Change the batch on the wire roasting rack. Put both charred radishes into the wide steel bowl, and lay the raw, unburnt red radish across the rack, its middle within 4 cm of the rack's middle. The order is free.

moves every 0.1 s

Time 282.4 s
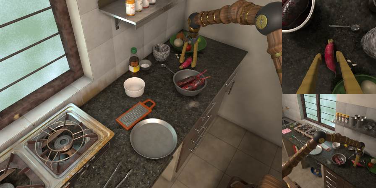C545 R585732564500600500418500558069

hold
R500499500500500500460
R500499500500500500460
R500500500500500500460
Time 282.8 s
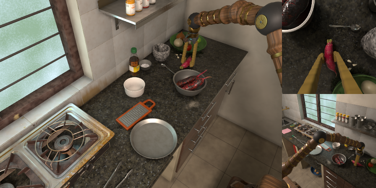C545 R584732564500600500418500558042

R500500499500500500490
R500500499500500500490
R500500500500500500490
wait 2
R499491499
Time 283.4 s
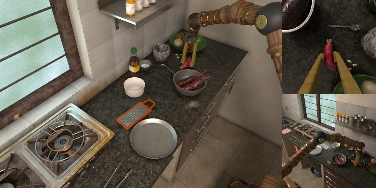C545 R584732564500600500418500558040

R499482497
R505471494
R512464491
R518457487
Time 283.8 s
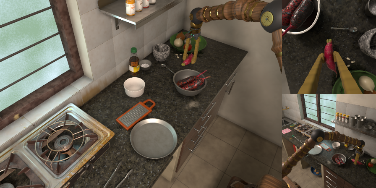C545 R587721562500600500418500558040

R520453484
R511452479
R497454474
R484459468
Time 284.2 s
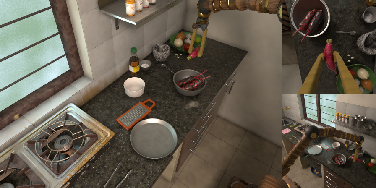C545 R591701553500600501418499558040

R476467464
R472475460
R469481458
R468486457
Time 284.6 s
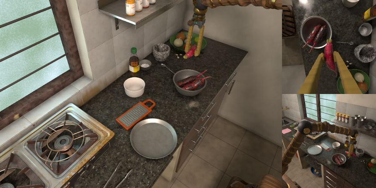C545 R581691538501600501418500558040

R467489457
R467491456
R467493456
R467495456
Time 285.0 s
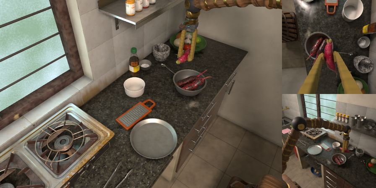C545 R565686517501600501418500558040

R466495456
R466496456
R466496456
R465497457
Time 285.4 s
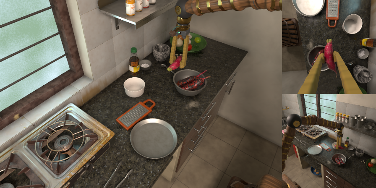C545 R550685498501600501418500558040

R465497457
R465497458
R465497458
R464498458
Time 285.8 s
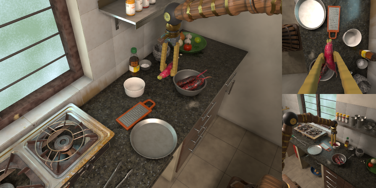C545 R535684479501600501418500558040

R463497458
R462498459
R462498460
R461498461
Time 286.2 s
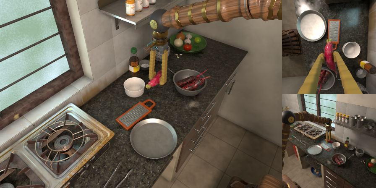C545 R519683461501600501418501558040

R460498462
R458498464
R457498465
R457499466
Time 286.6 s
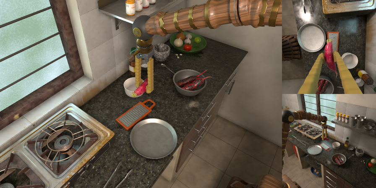C545 R501683445501600501418501558040

R456499467
R455499468
R454499468
R454500469
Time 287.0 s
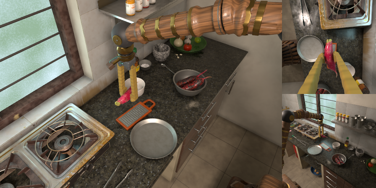C545 R482683430501600500418501558040

R454499470
R454499470
R453499470
R452499471
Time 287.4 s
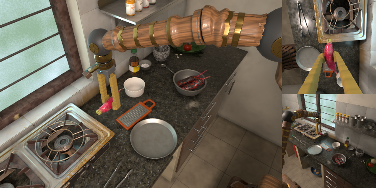C545 R462682417501600500418501558040

R453499471
R453500472
R453500471
R452501472
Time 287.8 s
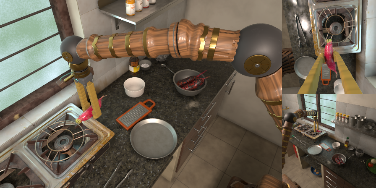C545 R441682404501600500418501558040

R452502472
R452503472
R452504473
R455505473
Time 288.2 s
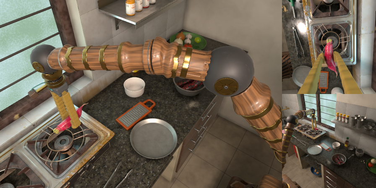C545 R420683392501600500418501558040

R459506476
R467507481
R478509488
R489505494
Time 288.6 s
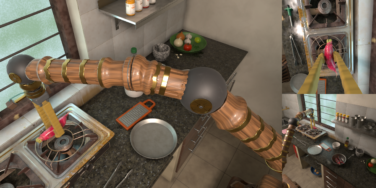C545 R406687384501600500418501558040

hold
hold
hold
hold
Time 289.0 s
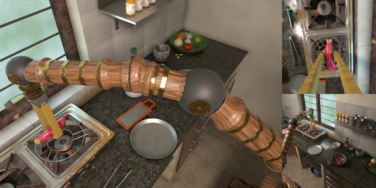C545 R405687383500600500418500558040

hold
R500509500
R500518500
R501522500
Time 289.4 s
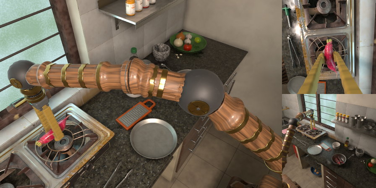C545 R405693383500600500418501558040

R501520500501500501523
R500516500
R500511500500500500500
R500505501
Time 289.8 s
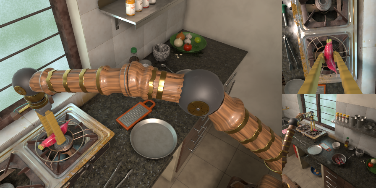C545 R405699383500600500418500558043

hold
hold
hold
hold
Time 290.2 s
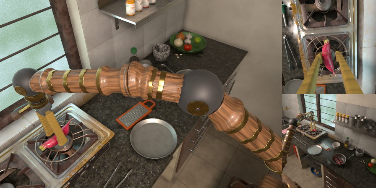C545 R405699383500600500418500558063

hold
hold
R500493500
R500486500
R500478500
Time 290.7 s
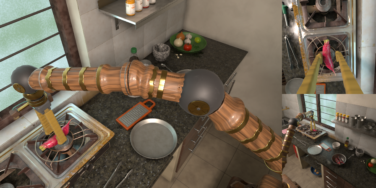C545 R405695383500600500418500558063

R501473500500500500540
R500464500500500500540
R500458500500500500540
R500459499500500500540
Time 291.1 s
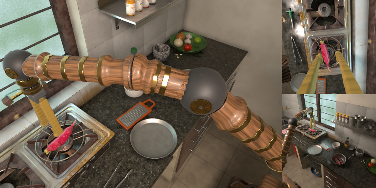C545 R405681383500600500418500558063

R500463499500500499540
R500471500500500499540
R500481500500500500540
R500491500500500500539
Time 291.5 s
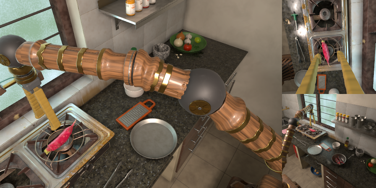C545 R405668383500600500418499558083

R501497500
hold
hold
hold
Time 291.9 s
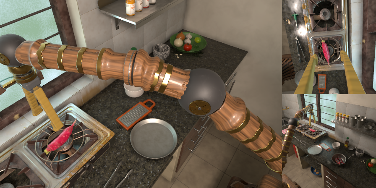C545 R405668383500600500418500558110

hold
hold
hold
hold
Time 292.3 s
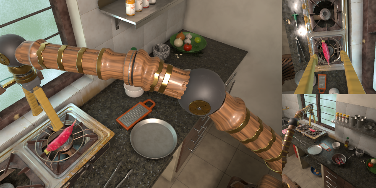C545 R405668383500600500418500558110

hold
hold
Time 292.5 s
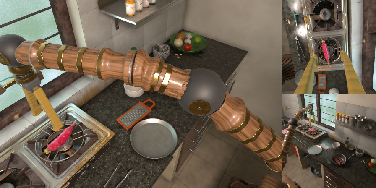C545 R405668383500600500418500558110

hold
hold
hold
hold
R500499500
done
